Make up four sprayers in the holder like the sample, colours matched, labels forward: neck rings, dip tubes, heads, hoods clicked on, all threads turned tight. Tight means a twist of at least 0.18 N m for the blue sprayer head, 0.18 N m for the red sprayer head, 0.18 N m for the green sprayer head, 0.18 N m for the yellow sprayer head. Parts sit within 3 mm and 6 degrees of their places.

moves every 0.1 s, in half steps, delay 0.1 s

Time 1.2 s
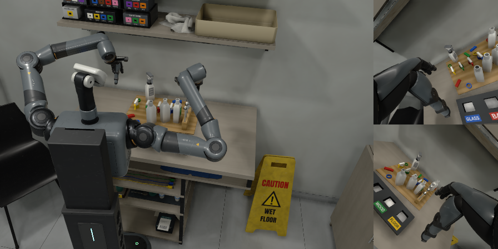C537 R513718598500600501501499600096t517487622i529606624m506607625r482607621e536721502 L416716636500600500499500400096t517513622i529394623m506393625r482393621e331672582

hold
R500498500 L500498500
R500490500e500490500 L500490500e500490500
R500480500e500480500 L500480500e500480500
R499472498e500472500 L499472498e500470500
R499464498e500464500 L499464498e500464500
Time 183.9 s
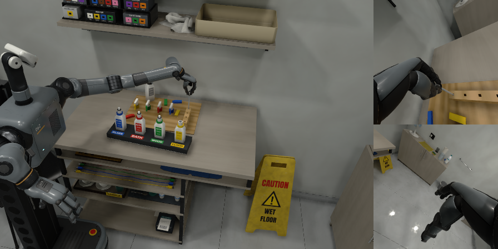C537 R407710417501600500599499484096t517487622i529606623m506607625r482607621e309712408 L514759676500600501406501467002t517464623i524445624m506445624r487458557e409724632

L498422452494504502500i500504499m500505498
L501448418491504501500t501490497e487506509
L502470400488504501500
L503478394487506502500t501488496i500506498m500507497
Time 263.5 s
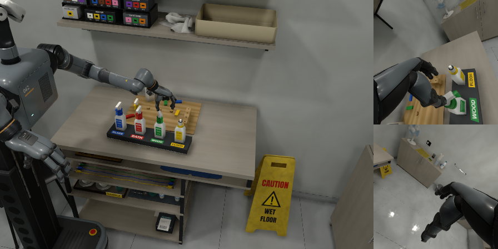C537 R407665416501600500599499484096t517487622i529606623m506607625r482607621e309667408 L477747613500600500405500468062t517492624i527414625m506414624r487460566e370707641

L477506499
L492502499501504502500
hold
L500500500
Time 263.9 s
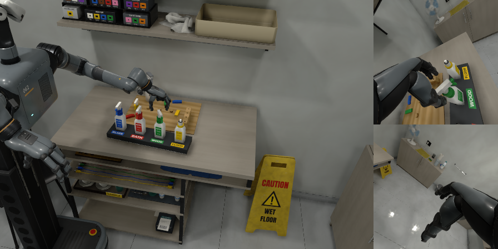C537 R407665416501600500599499484096t517487622i529606623m506607625r482607621e309667408 L471748613500600500402500478062t517492624i527414625m506414624r487460566e364704644

Li500501500m500502500
L501504502498490501500t500497500i500504500m500505500
L501510502498480501500
L502518499500478500500t500497500i500504500m500505500e506514488
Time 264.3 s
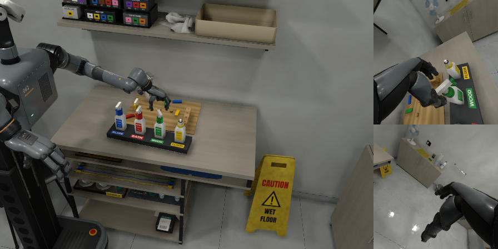C537 R407664416501600500599499484096t517487622i529606623m506607625r482607621e309667408 L471748613500600500403500476060t517492624i527415625m506416624r487460566e364705643

L502522499500482500500t500497500i500504500m500505500
L500524500500488500500t500497500i500505500m500505500
L500522500t499497500i500505500m500505500
L500516500t499496500i500505500m500505500
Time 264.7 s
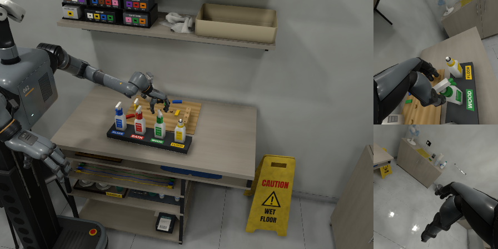C537 R407665416501600500599499484096t517487622i529606623m506607625r482607621e308667408 L472752613500600499407499463050t517488624i526421625m506422624r487460566e366708641

L500508500t500496500i499505500m500505500
L500504500t500496500i499506500m500505500
Lt500495500i499506500m500505500
Lt500495500i499506500m500505500
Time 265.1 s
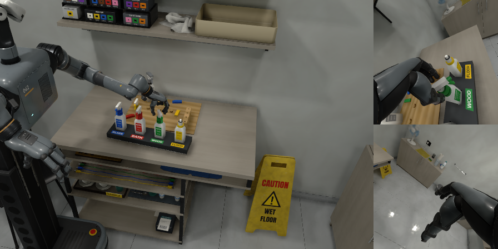C537 R407665416501600500599499484096t517487622i529606623m506607625r482607621e308667408 L472755613500600499407500463040t517484624i526427625m506428624r487460566e365709640

Lt500495500i499506500m500505500
Lt500494500i499506500m500505500
Lt500494500i499506500m500505500
Lt500494500i499506500m500505500
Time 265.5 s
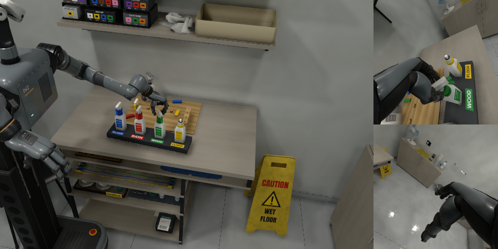C537 R407665416501600500599499484096t517487622i529606623m506607625r482607621e308667408 L472755613500600499407500463027t517478624i525435625m506434625r487460566e365709640

Lt500494500i499507500m500505500
Lt500494499i499507499m500505500
Lt500493499i499507499m500505500
Lt500499500i500502500m500505500
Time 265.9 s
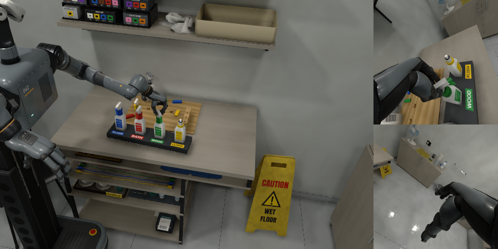C537 R407665416501600500599499484096t517487622i529606623m506607625r482607621e308667408 L472755613500600499407500463012t517470624i524442625m506441625r487460566e365709640

Lm500503500
Lt501486496i499507497m500505497r500500499
Lt503471489i499515494m500511494r500500497
Lt506459480i498521490m500517490
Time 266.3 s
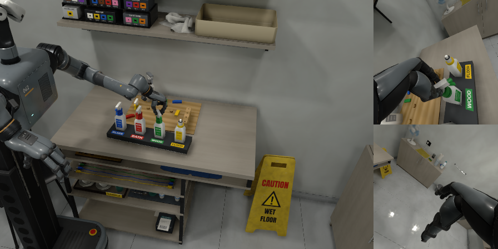C537 R407665416501600500599499484096t517487622i529606623m506607625r482607621e308667408 L472755613500600499407500463010t516470624i524444625m506444625r487460566e365709640

Lm500517490r500500497
Lt506460480i498522489m500519489r500500497
hold
Lr500500497
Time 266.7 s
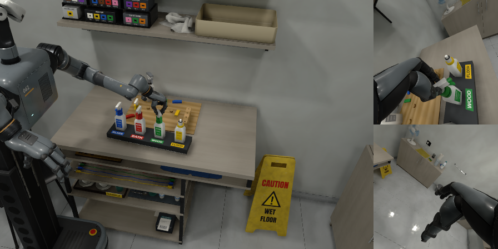C537 R407665416501600500599499484096t517487622i529606623m506607625r482607621e308667408 L472755613500600499407500463008t516468623i524444625m506444624r487460562e365709640

hold
Lt507461480r500499497
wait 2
L498498501500512500500r500499498
L498498501500528500500
